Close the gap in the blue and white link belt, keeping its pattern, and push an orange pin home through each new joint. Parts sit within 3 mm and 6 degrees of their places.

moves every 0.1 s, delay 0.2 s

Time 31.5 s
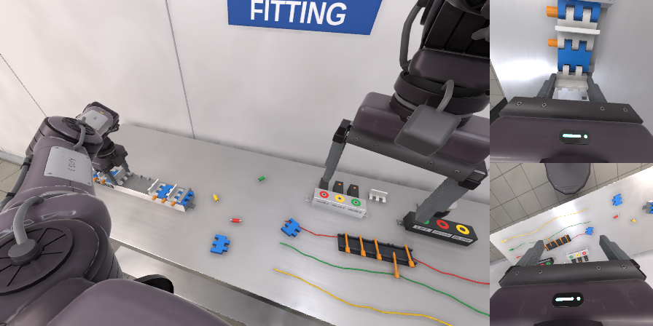C543 R544559297500600500417500556110e581492230 L378654392500600500533500594056e416562328

hold
hold
hold
L502498497
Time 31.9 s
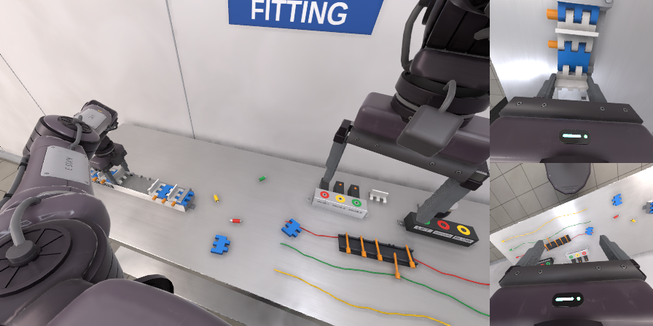C543 R544559296500600500417500556110e581492230 L378653391500600500533500594056e415561327

L503497496
hold
L501500496
L501503497
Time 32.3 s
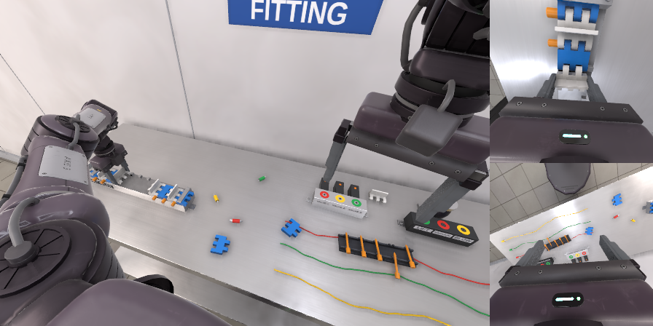C544 R544559296500600500417500556110e581492230 L378653391500600500533500594056e415561326

L501504497
L501503497
L502503497
L502503497
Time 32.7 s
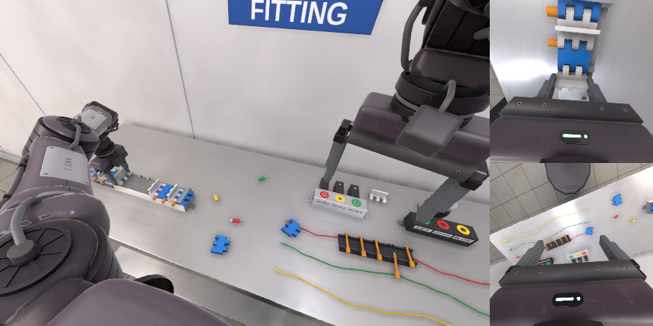C543 R544559296500600500417500556110e581492230 L378654391500600500533500594056e415562327

L501502497
L501501497
hold
hold
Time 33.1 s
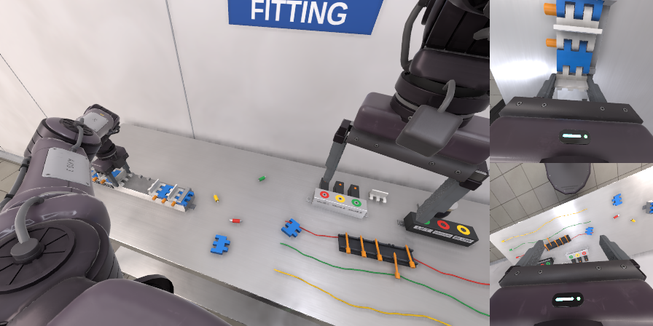C543 R544559296500600500417500556110e581492230 L378656391500600500533500594056e415563327

L501499497500501500512
hold
L501499497500500500500
hold
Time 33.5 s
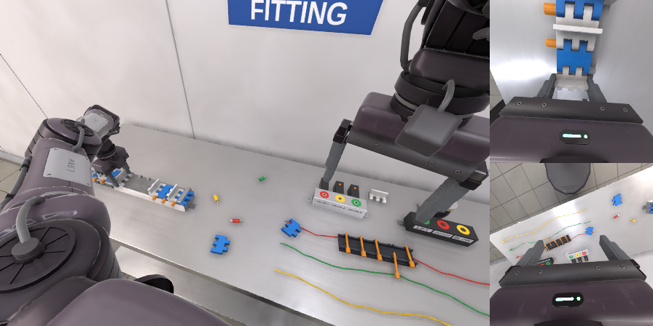C543 R544559296500600500417500556110e581492230 L378656391500600500534500594056e415563327

hold
hold
hold
L501492497
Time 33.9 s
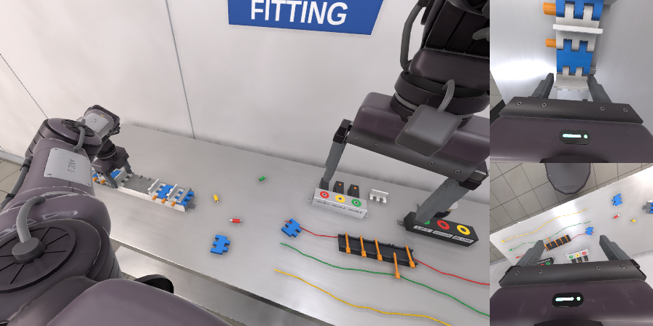C543 R544559296500600500417500556110e581492230 L378657391500600500534500594068e415563327

L501483497500500500508
L504474495500502500500
L508469492500506500500
L518476485500514500500
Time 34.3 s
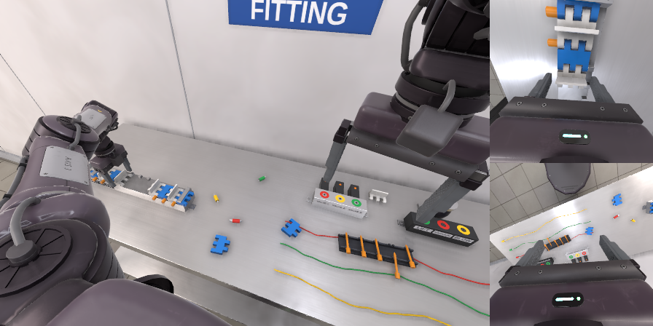C543 R544559296500600500417500556110e581492230 L379652391500600500534500594076e415561327

L529487479500523500500
L536492475500530500500
L544494472500537500500
L551496469500542500500
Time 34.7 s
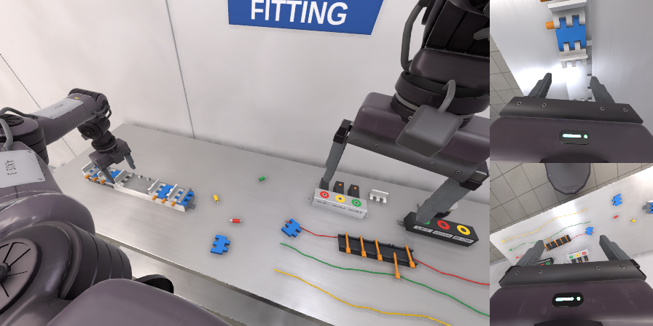C543 R544559296500600500417500556110e581492230 L388644385500600500558500582076e402554317

L554497467500544500500
L553497467499544499500
L552498467499544499500
L552500466499543499500
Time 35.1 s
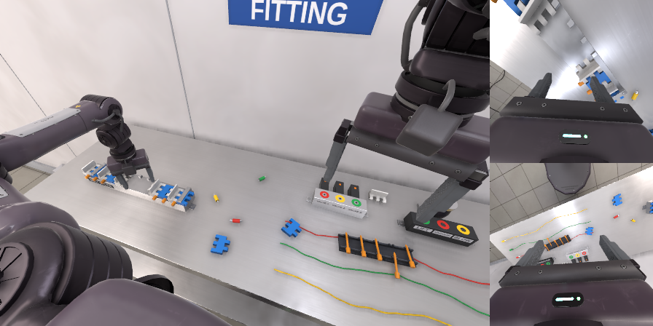C543 R544559296500600500417500556110e581492230 L409642372499600500595501531076e392557304

L552500466499543499500
L552500466499544499500
L553501466499544500500
L553503467499543500500
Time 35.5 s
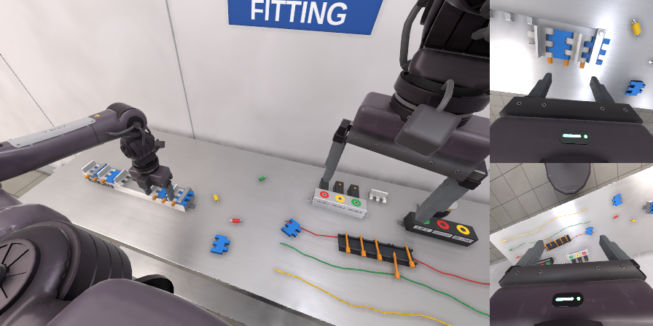C543 R544559297500600500417500556110e581492230 L432642358500600500594500465076e390557300

L552505467499543499500
L552507467500544499500
L551510467500543499500
L550514468499542500500
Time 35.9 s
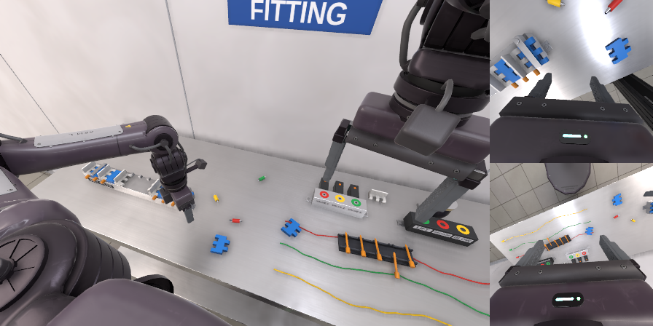C543 R544559297500600500417500556110e581492230 L454644344499600500552500414076e394555307

L547517470500539500500
L540517474500533499500e535499531
L524515483500521499500
L511512492500510500500
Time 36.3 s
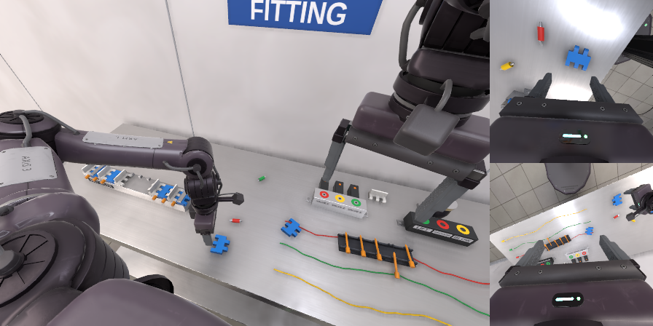C543 R544559297500600500417500556110e580492230 L476651331499600500492500400076e407555321

L503507496
L500502499
hold
hold
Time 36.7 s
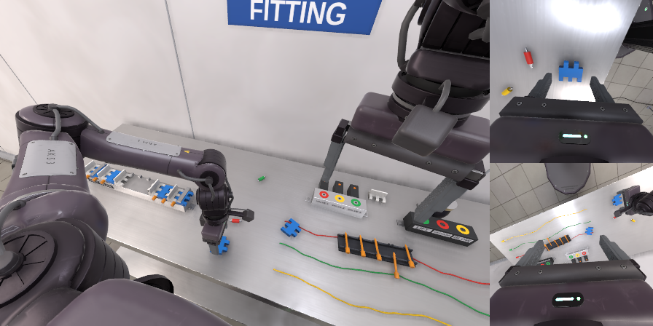C543 R543559297500600500417500556110e580492230 L480655328499600500477500403076e414555327

L501499498
hold
hold
hold
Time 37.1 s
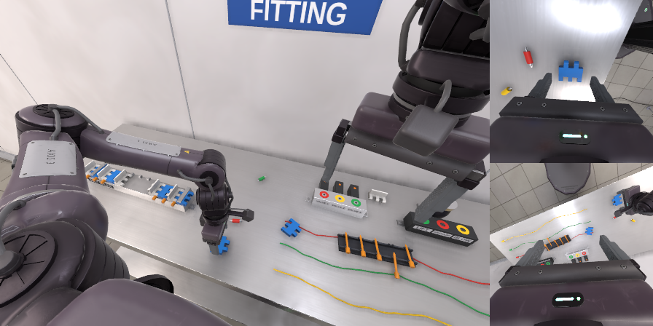C543 R543559297500600500417500556110e580492230 L480656328499600500478500403076e414555327

L499499500
L499500501
hold
hold
hold
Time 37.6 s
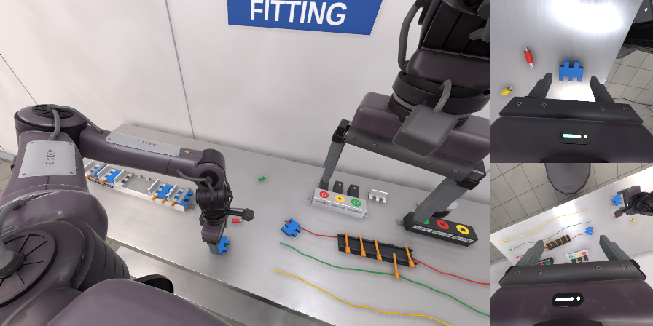C543 R543559297500600500417500556110e580492230 L480656329499600500478500403076e414555327

L500509499500500499500
L500520500
L500524500
L500521499501499500471
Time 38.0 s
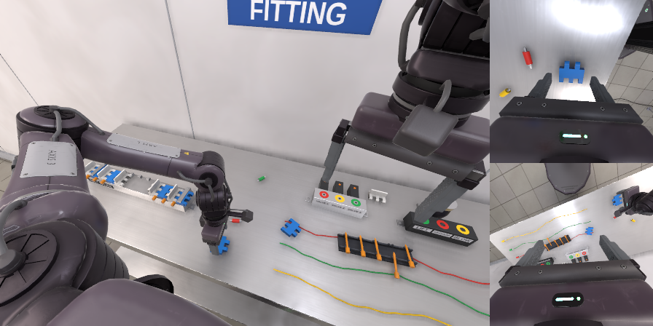C543 R543559297500600500417500556110e580492231 L480659329500600500478500403076e414556327

L500512498
hold
hold
L500499498
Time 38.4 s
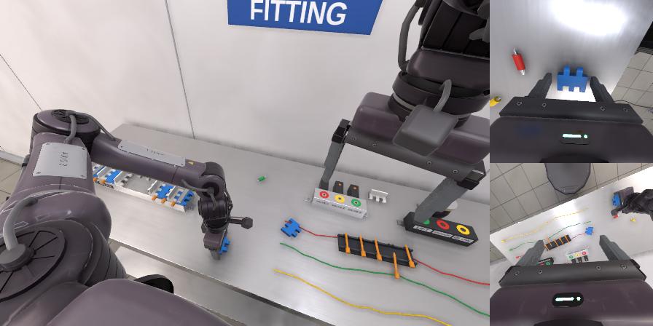C543 R543559297500600500417500556110e580492230 L480667329500600500478500402076e416559328

hold
L500498499
L499490501500498500500
L494481503500494499500
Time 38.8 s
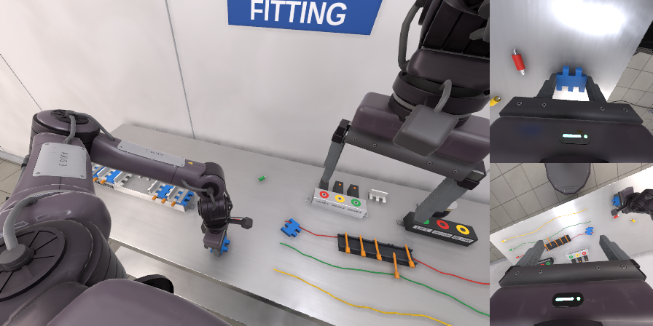C543 R543559297500600500417500556110e580492230 L480666329500600500478500402055e416559329

L480471511500482500500
L466464519500469500500
L457466525500461500500
L453472528500457500500
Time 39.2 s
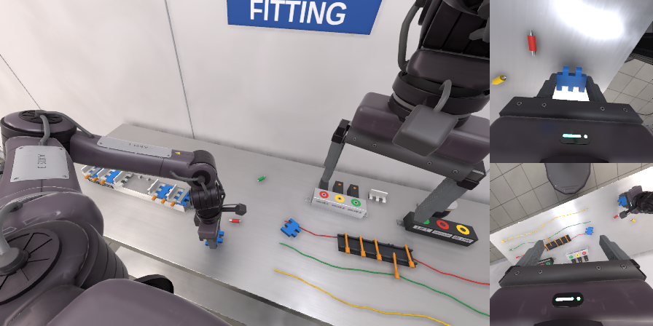C543 R543559296500600500417500556110e580492230 L474657333501600500498500400055e409556324

L452478530500455501500
L452482531500455501500
L452487531500455501500
L452490530500454500500e493503487
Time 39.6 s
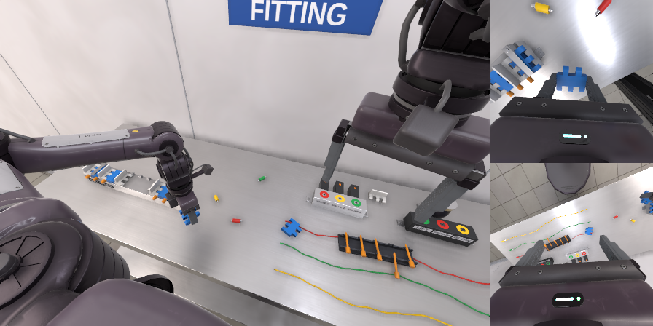C543 R544559297500600500417500556110e581492231 L454645346501600500561500420055e396555309

L452494529500454500500e496504492
L452497529500455501500e499503496
L451499529500455501500
L451499530501455501500
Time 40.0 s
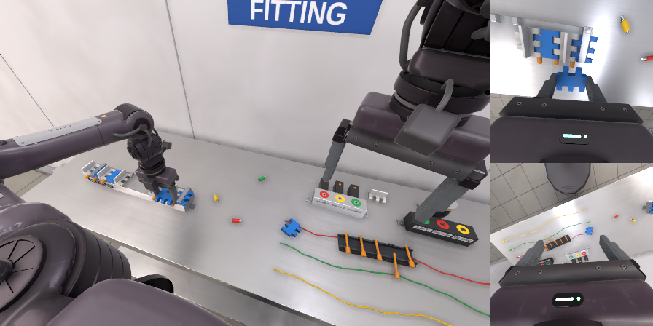C543 R544559297500600500417500556110e581492230 L432642360501600500598499479055e391556302

L452500530501455501500
L453501529500455501500
L453501530500455501500
L453503529501456501500
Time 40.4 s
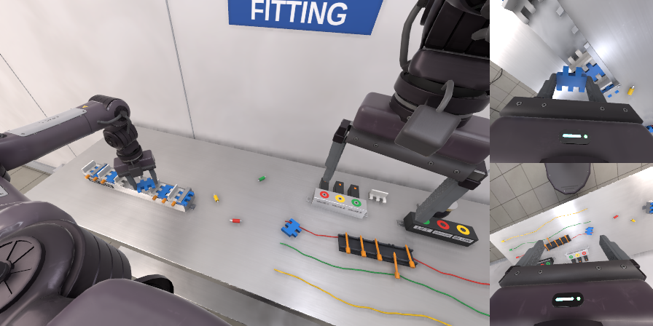C543 R544559297500600500417500556110e581492230 L410642374500600500588500547055e392556304

L459506525501461501500
L467509520500469501500
L482515512501482501500
L494520503501494501500
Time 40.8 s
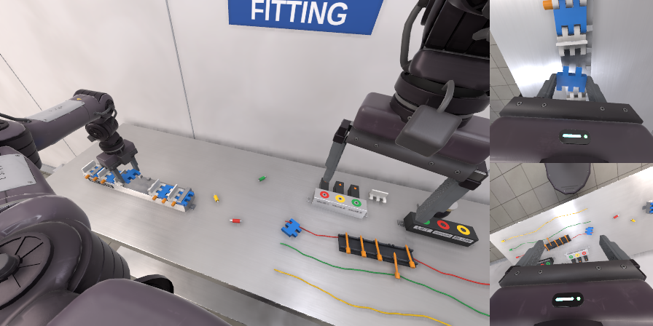C543 R544559296500600500417500556110e581492230 L391645386500600499543500590055e400555314

L499514498
L501505498500500500500
L501501498
L501501498
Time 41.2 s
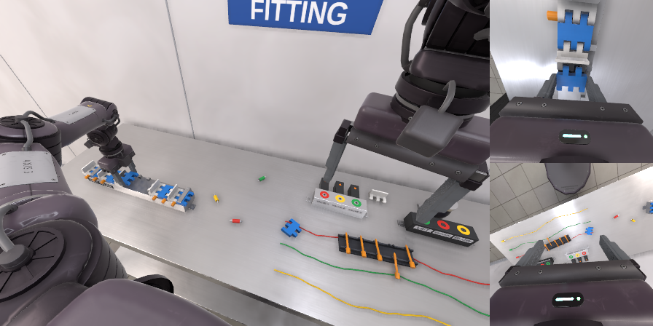C544 R544559296500600500417500556110e581492230 L387652388499600500533500594055e405557320

hold
hold
hold
hold
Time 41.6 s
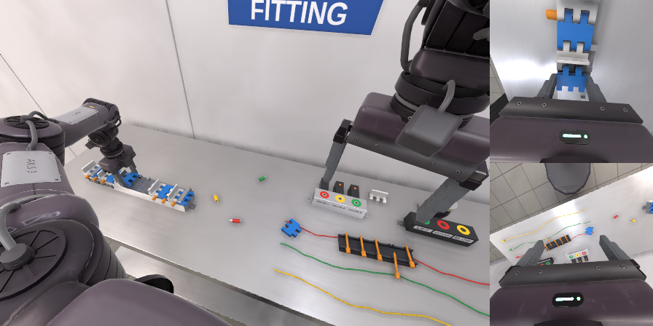C543 R544559296500600500417500556110e581492230 L387652388500600500533501594055e406557320

L500498497
hold
L501497496
hold
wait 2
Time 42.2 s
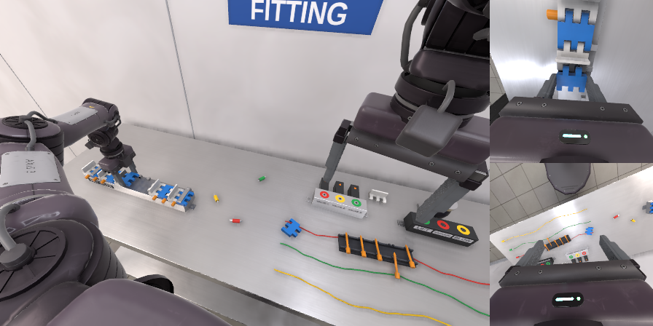C543 R544559296500600500417500556110e581492230 L387652388499600500533501594055e406557320

L501499498
hold
L501500498
L501501498
L501503498
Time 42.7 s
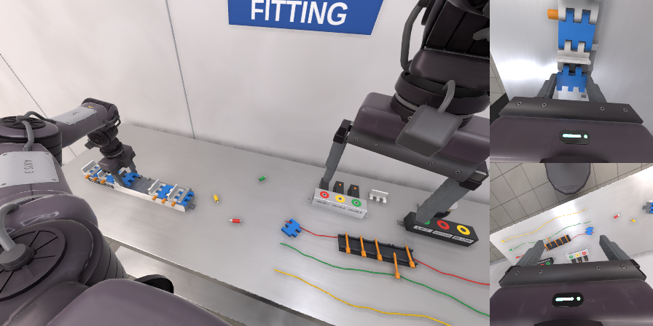C543 R544559296500600500417500556110e581492230 L387652388500600500533501594055e406557320

L500503497
L500504497
L501504498
L501503498
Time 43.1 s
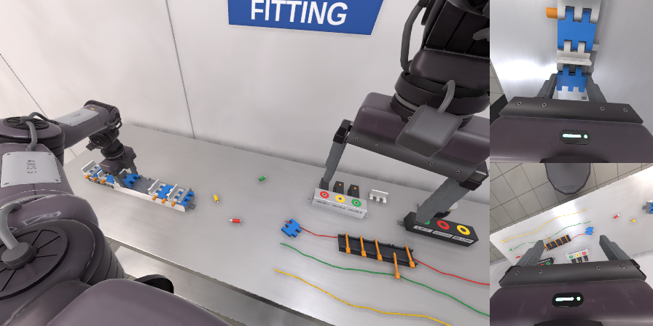C543 R544559296500600500417500556110e581492230 L387654388499600500533501594055e406557320

L500503498
L500502498
L501500498
hold
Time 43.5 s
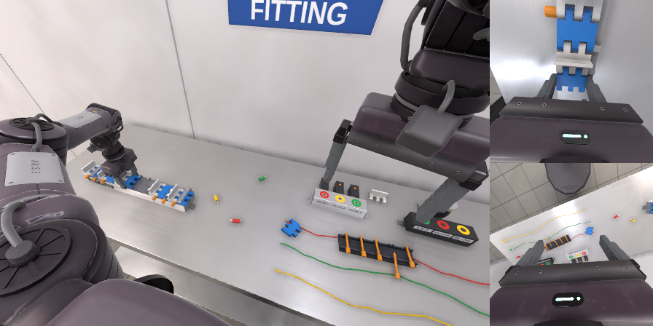C543 R544559296500600500417500556110e581492230 L387656388500600500533501594055e407558321

hold
L501499498500500500512
hold
hold
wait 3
